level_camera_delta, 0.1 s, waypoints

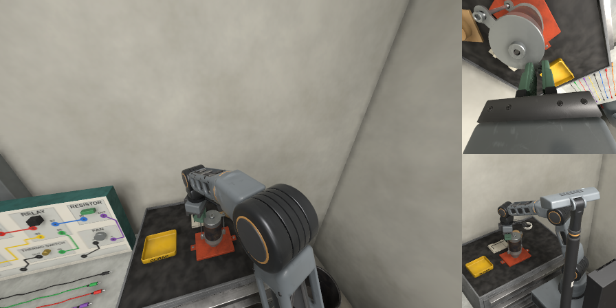R -121 492 425, 0 100 -1, -23 -1 -97, 13. Base. Camera 673, 0 46 89, 100 0 0

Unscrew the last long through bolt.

R500501501500581499500 B501500500
